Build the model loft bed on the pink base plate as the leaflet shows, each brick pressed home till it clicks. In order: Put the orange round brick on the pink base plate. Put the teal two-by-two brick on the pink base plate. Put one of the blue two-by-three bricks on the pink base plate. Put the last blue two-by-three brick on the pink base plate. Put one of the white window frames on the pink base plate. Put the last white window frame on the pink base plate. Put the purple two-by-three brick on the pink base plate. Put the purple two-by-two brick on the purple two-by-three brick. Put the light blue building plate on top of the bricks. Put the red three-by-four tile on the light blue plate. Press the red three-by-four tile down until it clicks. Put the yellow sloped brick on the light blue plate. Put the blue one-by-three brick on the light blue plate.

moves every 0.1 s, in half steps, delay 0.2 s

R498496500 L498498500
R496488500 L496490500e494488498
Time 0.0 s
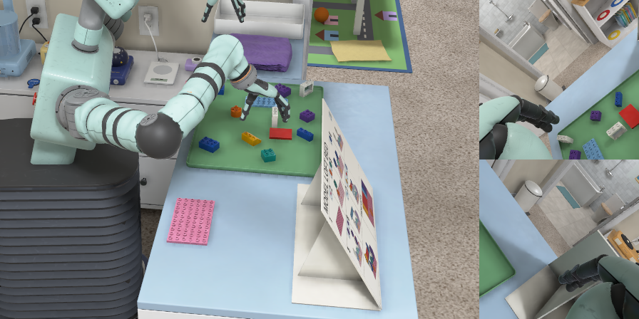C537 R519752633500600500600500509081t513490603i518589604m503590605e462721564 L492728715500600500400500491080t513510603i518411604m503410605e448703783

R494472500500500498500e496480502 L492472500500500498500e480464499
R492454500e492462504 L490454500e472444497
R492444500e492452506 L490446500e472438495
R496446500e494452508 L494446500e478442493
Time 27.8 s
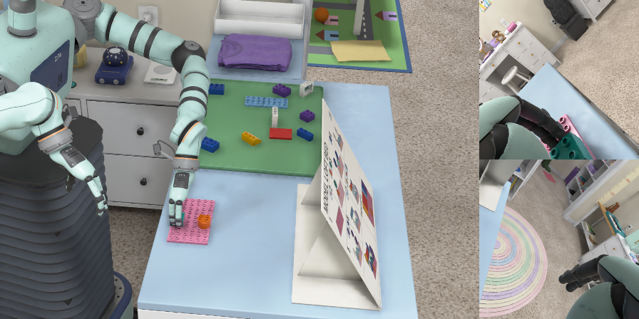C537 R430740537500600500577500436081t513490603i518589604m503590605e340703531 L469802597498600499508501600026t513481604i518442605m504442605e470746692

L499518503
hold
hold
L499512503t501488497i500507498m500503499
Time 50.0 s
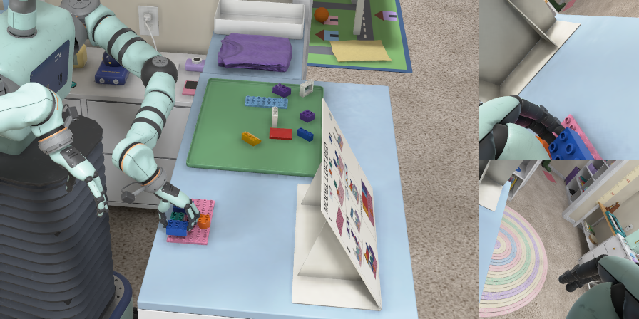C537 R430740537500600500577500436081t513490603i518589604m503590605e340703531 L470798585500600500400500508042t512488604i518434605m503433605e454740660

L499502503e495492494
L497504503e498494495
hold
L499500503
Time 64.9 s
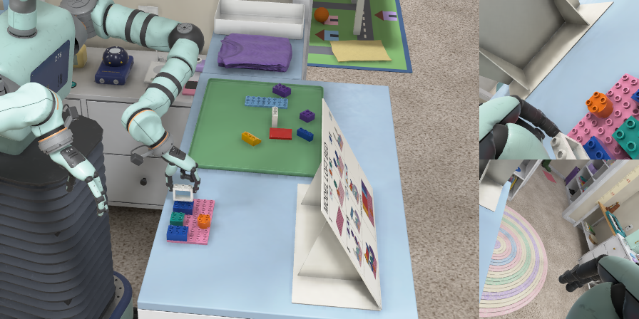C537 R430740537500600500577500436081t513490603i518589604m503590605e340703531 L472791610500600500400500508028t513490605i513436605m506463553e469728682

L499504503
L499504503
hold
hold
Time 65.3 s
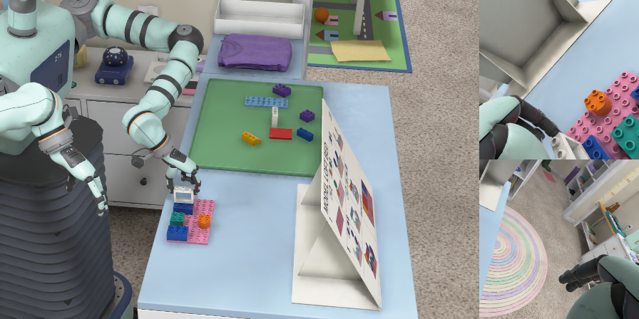C537 R430740537500600500577500436081t513490603i518589604m503590605e340703531 L472792610500600501400500508028t513490605i513436605m506463553e469729682

L499508503
L499514503
L499516503
L499518503
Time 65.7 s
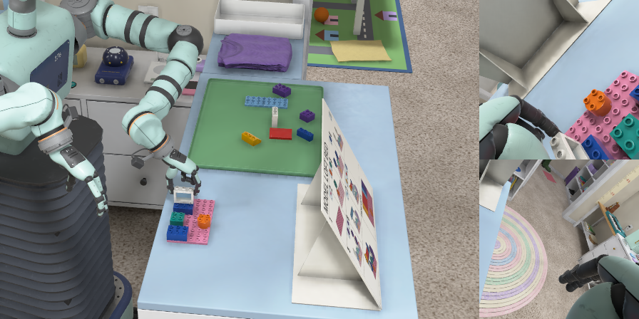C537 R430740537500600500577500436081t513490603i518589604m503590605e340703531 L472793610501600501400501508028t513490605i512436605m506463553e469729682

hold
hold
hold
L499508503500500500500t501490499i501509499
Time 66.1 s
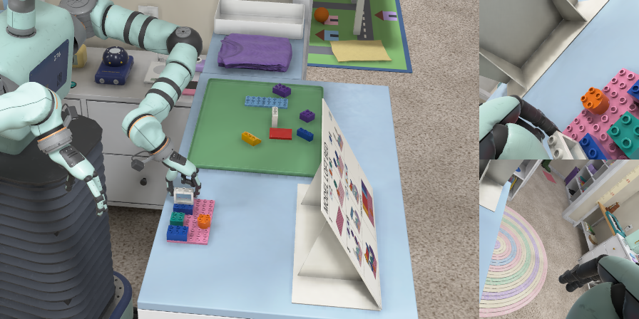C537 R430740537500600500577500436081t513490603i518589604m503590605e340703531 L472794610501600501400501508028t512490604i512436605m506463553e469730681

L499504503t500499500i500500501
L499502503t500501500i500499500
L499498503t500501500i500498500
Lt500502500i500498499
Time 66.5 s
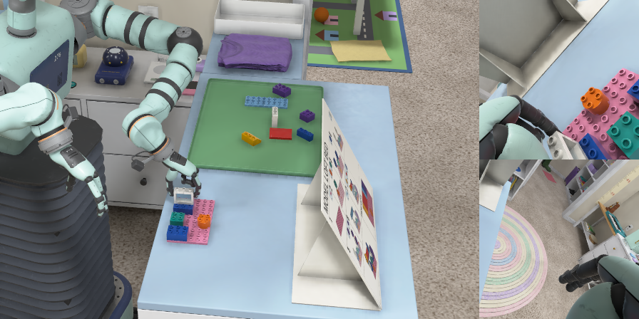C537 R430740537500600500577500436081t513490603i518589604m503590605e340703531 L472794610501600501400501508030t512492604i512435605m506463553e469730681

L497494503t500502500i500497500
Lt500508500i500490500m500501503
L497492503t500506500m500501506
L499484503t500503500m500501506
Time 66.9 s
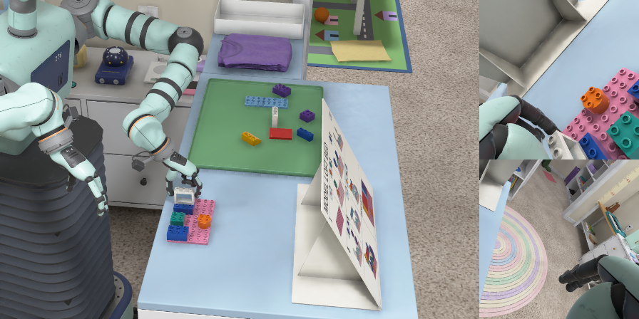C537 R430740537500600500577500436081t513490603i518589604m503590605e340703531 L472794610501600501400501508035t512495604i512430605m506463553e469730681

L500474504500502500500m500500505
L508458518500508500500m499499504
L520450539500516500500
L535462567500526500500e526498596
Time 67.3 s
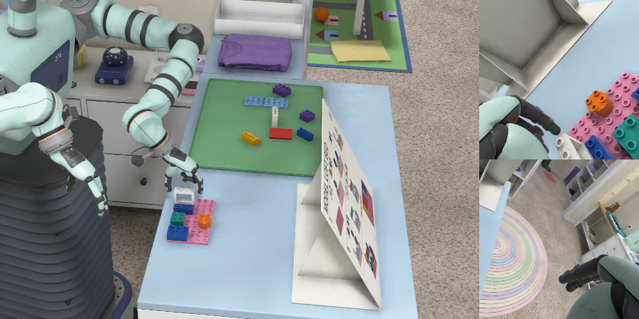C537 R430740537500600500577500436081t513490603i518589604m503590605e340703531 L473789612501600501401501510042t512498604i512424605m506464560e470726684

L549480592500536500500m500500501e525516632
L559492605500544500500e512518653
L562498612501548502500e493514659
L560498613501548502500e477506656
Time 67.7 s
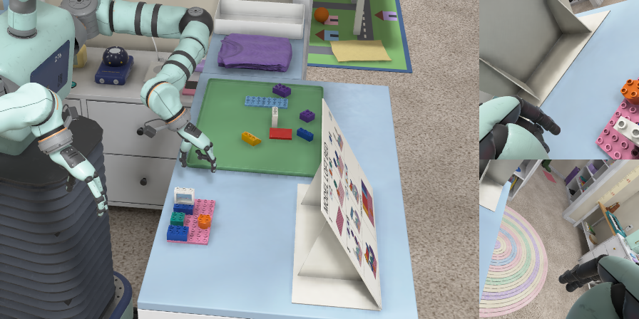C537 R430740537500600500577500436081t513490603i518589604m503590605e340703531 L482784627501600500405501532042t512498604i512424605m505463562e475726703

L560498613500548500500e463496640
L562498612500548500500
L562498612501550502500
L562500612501550502500
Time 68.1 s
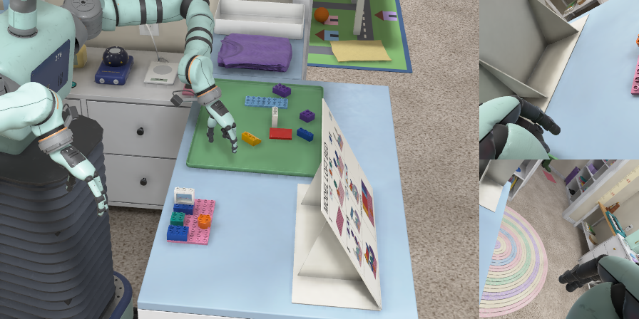C537 R430740537500600500577500436081t513490603i518589604m503590605e340703531 L496784651501600500423500564042t512498604i512424605m505463562e471727736

L565498613498548501500
L565496613498548501500
L561496610500548500500
L559498605500548500500
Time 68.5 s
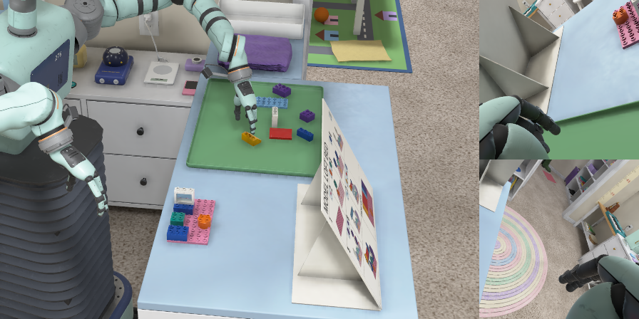C537 R430740537500600500577500436081t513490603i518589604m503590605e340703531 L513784679500600500455500590042t512498604i512424605m505463562e459725757

L553498597500544500500
L544502583500538500500
L538508568502534499500
L528522551502526499500
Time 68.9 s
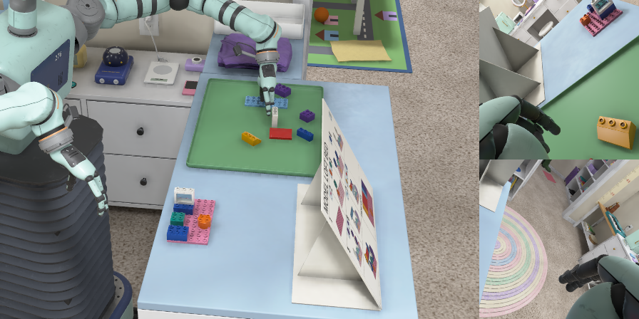C537 R430740537500600500577500436081t513490603i518589604m503590605e340703531 L524784699500600499483501599042t512498604i512424605m505463562e459729757

L519532537502518499500
L511532524504512498500e515534471
L502522510504508498500e509528481
L499510503
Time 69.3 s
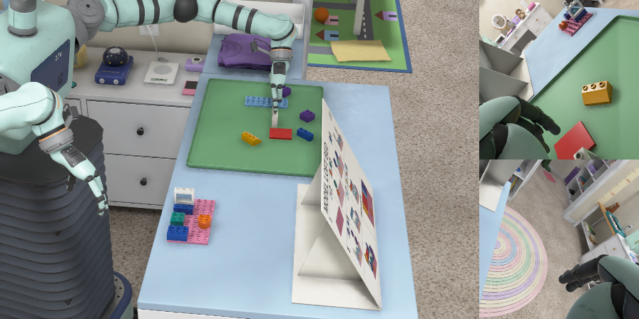C537 R430740537500600500577500436081t513490603i518589604m503590605e340703531 L530789710500600499500501600042t512498604i512424605m505463562e463735751

hold
hold
hold
hold
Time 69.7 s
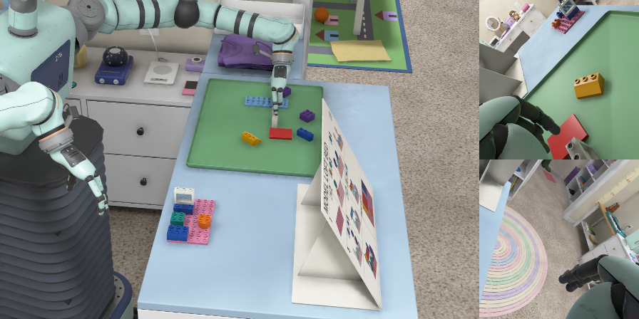C537 R430740537500600500577500436081t513490603i518589604m503590605e340703531 L531792711500600500503500600042t512498604i512424605m505463562e464739749

hold
L497498499
L497496497
hold
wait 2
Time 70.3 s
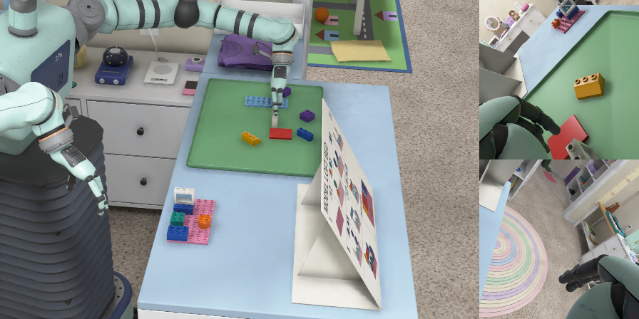C537 R430740537500600500577500436081t513490603i518589604m503590605e340703531 L531792710500600500503500600042t512498604i512424605m505463562e464739749

L497510499
L496522500
L496526502
L498522501
L498512501
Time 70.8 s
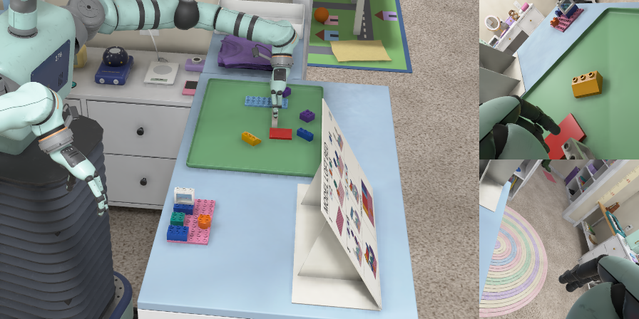C537 R430740537500600500577500436081t513490603i518589604m503590605e340703531 L531795710500600500503500600042t512498604i512424605m505463562e464740748

hold
L496498500
hold
hold
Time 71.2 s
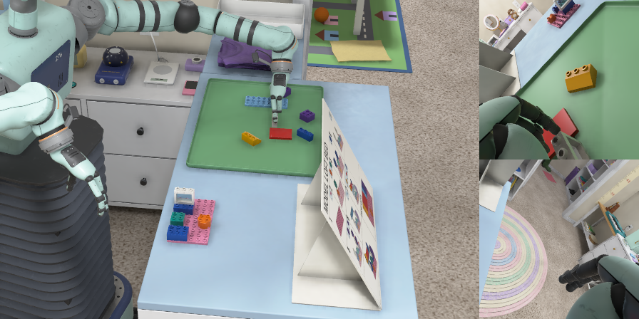C537 R430740537500600500577500436081t513490603i518589604m503590605e340703531 L531798710500600500503500600042t512498604i512424605m505463562e464742747

Lt500498500i500504500
Lt500496500i500506500
Lt500496500
Lt500496500i500506500
Lt500496500i500506500
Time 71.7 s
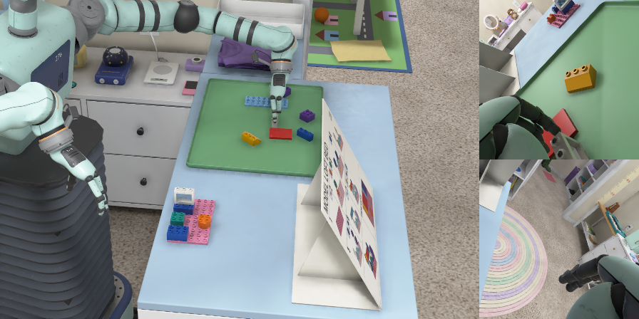C537 R430740537500600500577500436081t513490603i518589604m503590605e340703531 L531798710500600500503500600039t512497604i512427605m505463562e464742748

Lt500496500i500506500
Lt501496500i501505500
Lt501501500i501500500
Lt501494500i501506500m500500499
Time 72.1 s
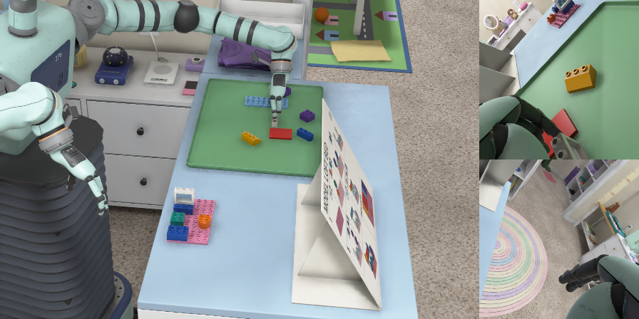C537 R430740537500600500577500436081t513490603i518589604m503590605e340703531 L531798710500600500503500600031t512492604i512434605m505463562e464742748

Lt500487499i501513498m500500497
L497494499t501481498i502518497
L497484497500498500500m500500497
L493470490500496500500t501481497i502518496m500500497
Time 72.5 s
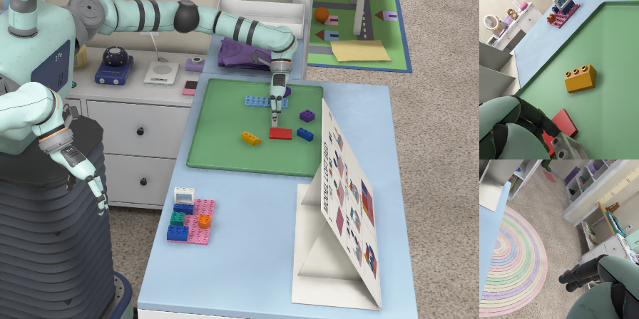C537 R430740537500600500577500436081t513490603i518589604m503590605e340703531 L531798710500600500503500600029t513491605i513435605m505463561e464742748

L482446466500488500500
L468428440500480500500t501481497i501518496m500500497
L455430411498470501500
L446442391498462501500e489456520
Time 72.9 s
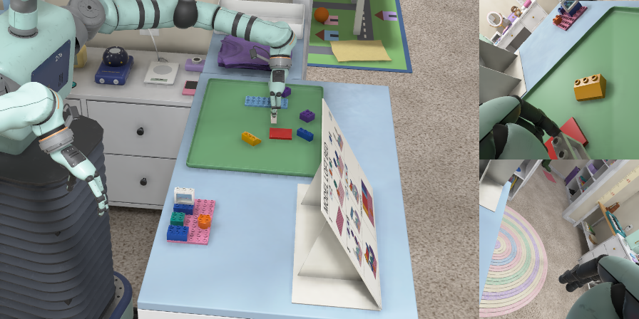C537 R430740537500600500577500436081t513490603i518589604m503590605e340703531 L528790705500600501496499600028t513490604i513436605m505463557e461736753

L442464382498460501500m500500498
L441484380498460501500
L443492379498460501500
L441494380497460499500m500499498
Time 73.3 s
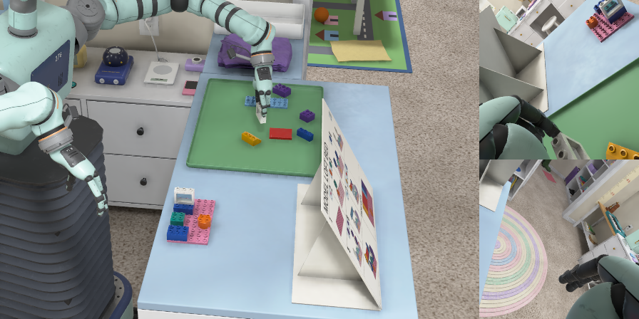C537 R430740537500600500577500436081t513490603i518589604m503590605e340703531 L516780681500600501468499595028t513490604i512436605m505463555e461728755

L441496380497460499500
L441496380498458501500
L443496379498458501500
L443496381499458498500
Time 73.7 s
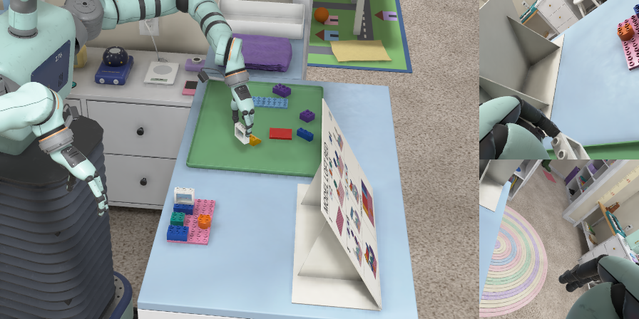C537 R430740537500600500577500436081t513490603i518589604m503590605e340703531 L505780658500600501444499583028t513490604i512436605m505462553e467726745

L442496382499458498500
L442496382500460500500
L442496382500460500500
L442496383499458498500
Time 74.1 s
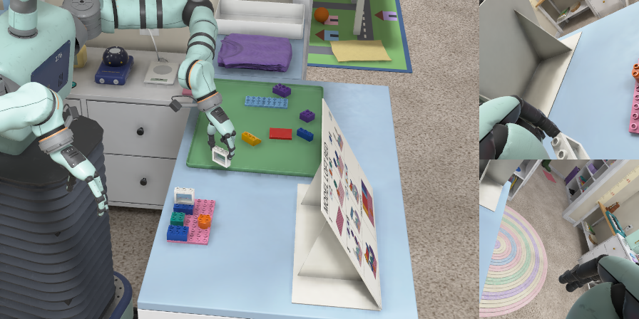C537 R430740537500600500577500436081t513490603i518589604m503590605e340703531 L493780631500600501421500561028t513490604i512436605m505462553e475727720

L444496387499460498500
L447498394498462501500
L453506407498466501500
L461514423497472499500
